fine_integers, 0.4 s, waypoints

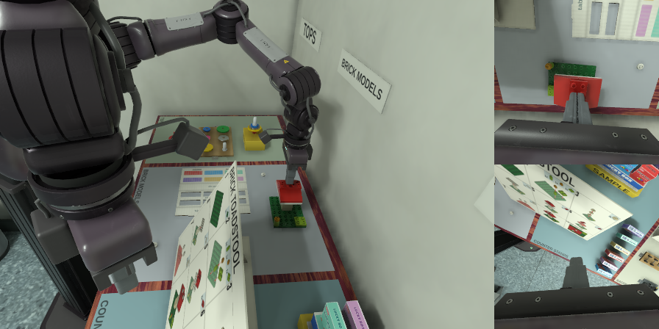R 516 -200 360, 0 0 -100, 91 -42 0, 0. L 535 338 120, -1 -1 -100, -49 87 0, 1. Base. Camera 699 -300 642, -34 73 -59, 89 45 4
51571,-19990,36026,26395,16961,-41,0,53509,33787,12018,8012,-30313,59,68,0,0,0

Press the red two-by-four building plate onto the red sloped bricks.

51556,-19990,36020,26392,16961,-29,102,53814,33836,12025,8109,-30322,31,67,-16,5,-1
